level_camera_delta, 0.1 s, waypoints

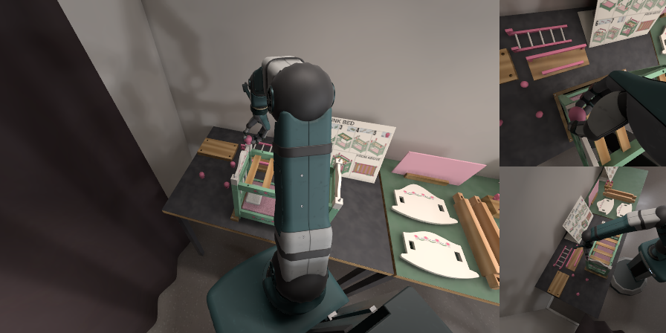R -2 556 615, -58 80 -14, 77 60 20, 23, tips 15 28 124, 21 67 125, 4 65 125. Base. Camera 895, 0 77 64, 100 0 0

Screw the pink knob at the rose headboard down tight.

R500501499499586500485t502515495i500491497m501497498 B501500500
